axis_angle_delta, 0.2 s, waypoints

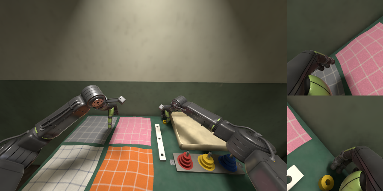R 684 -134 840, 0 0 -100, 95 30 0, 43, tips 15 18 124, 24 76 125, 6 76 125, -10 40 66, -22 39 60. L 535 190 952, 0 0 -100, -100 0 0, 96, tips 15 12 123, 21 -106 124, 4 -106 125, -13 -107 122, -28 -104 102. Base. Camera 115 4 1307, 90 3 -44, 4 -100 0

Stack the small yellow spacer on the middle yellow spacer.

right position: 0.0 -0.1 -1.5; rotation: 0.13 0.03 -0.99 0.5; gripper: 4.3; thumb: 0.0 0.0 0.0; index: 0.0 0.0 0.0; middle: 0.0 0.0 0.0; ring: 0.0 0.0 0.0; little: 0.0 0.0 0.0
left position: 0.0 -0.1 0.0; rotation: 0.37 -0.91 -0.18 0.1
base: 0.0 0.0 0.0
